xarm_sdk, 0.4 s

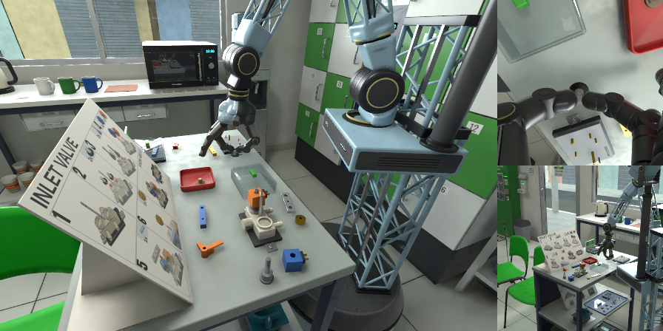R 510 110 58, 7 0 -100, 100 -1 7, 5, tips 0 -16 158, 30 100 173, 0 12 160, -30 103 172. Camera 445 834 427, 2 -86 -50, -100 -4 2
arm.set_servo_cartesian([509.7, 109.9, 58.3, 176.2, 0.0, 89.2])
arm.set_gripper_position(25)
arm.move_thumb(0.0, -15.6, 158.0)
arm.move_index(30.3, 100.3, 173.4)
arm.move_middle(0.0, 12.2, 160.1)
arm.move_ring(-30.3, 102.7, 172.3)

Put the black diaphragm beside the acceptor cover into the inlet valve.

arm.set_servo_cartesian([510.6, 109.8, 139.5, 173.0, -0.6, 105.5])
arm.set_gripper_position(0)
arm.move_thumb(0.0, -12.7, 156.6)
arm.move_index(30.3, 100.0, 173.4)
arm.move_middle(0.0, 8.1, 157.6)
arm.move_ring(-30.3, 100.3, 173.3)
